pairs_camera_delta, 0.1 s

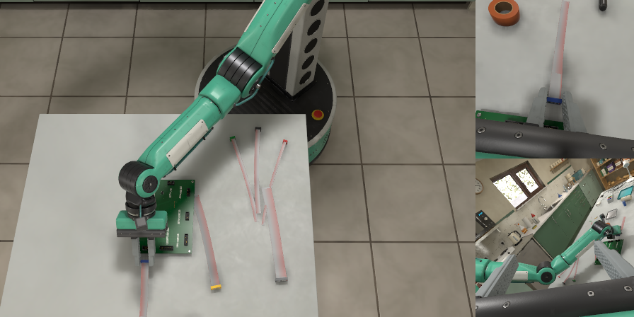R -388 -442 1201, 63 71 -30, -71 69 14, 110. L -221 241 1300, 0 93 36, -100 -1 1, 22. Camera 1303, 0 -47 -88

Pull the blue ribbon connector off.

R: position x=+0 y=+0 z=+0 rotation rx=-0.1 ry=+0.0 rz=+0.0 | L: position x=+0 y=+9 z=+14 rotation rx=-0.2 ry=+0.0 rz=+0.1 grip=-22
